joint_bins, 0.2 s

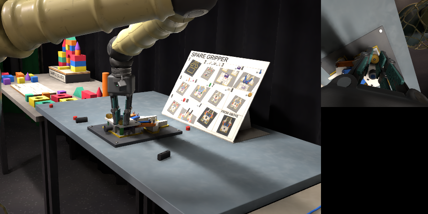R joints 114 52 57 134 -89 -70 -143, 529 -177 73, 0 0 -100, -65 76 0, 19. Torso joints 616. Base. Camera -122 -1125 408, 63 73 -25, 76 -65 2

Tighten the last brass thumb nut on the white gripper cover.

129 127 127 128 129 129 205 0 127 128 128 128
